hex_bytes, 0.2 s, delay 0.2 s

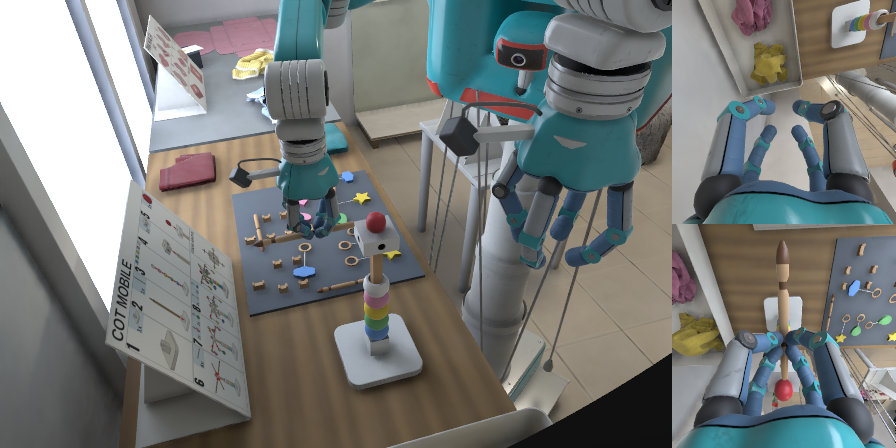R -59 444 554, 0 100 1, 54 -1 84, 8, tips 0 -10 122, 11 0 122, 0 11 122, -11 0 122. L 165 276 313, 0 100 0, -73 0 68, 30, tips 0 22 123, 22 0 123, 0 -22 123, -22 0 123. Base. Camera 771, -4 62 78, 100 6 0

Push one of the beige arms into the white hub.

7FF7FC833800800800FFF800800800800800800800800800800800800800800800800800800C2B800800800800800800800800800800800800800800800
